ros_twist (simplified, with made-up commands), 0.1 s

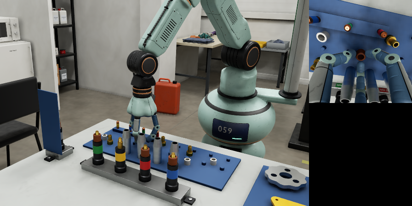R 413 -238 36, 0 0 -100, 46 89 0, 23, tips 0 -19 147, 17 10 147, -17 10 147. Base. Camera 1252 136 469, -88 -35 -32, -37 93 2

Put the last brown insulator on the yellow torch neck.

twist: {linear: {x: 0.001, y: -0.001, z: -0.021}, angular: {x: 0.00, y: 0.00, z: 0.00}}
gripper: {position: 0.004}
thumb: {thumb_x: 0.000, thumb_y: 0.010, thumb_z: 0.000}
index: {index_x: 0.000, index_y: 0.000, index_z: 0.000}
middle: {middle_x: 0.000, middle_y: 0.000, middle_z: 0.000}
cmd_vel: {linear: {x: 0.000, y: 0.000}, angular: {z: 0.00}}
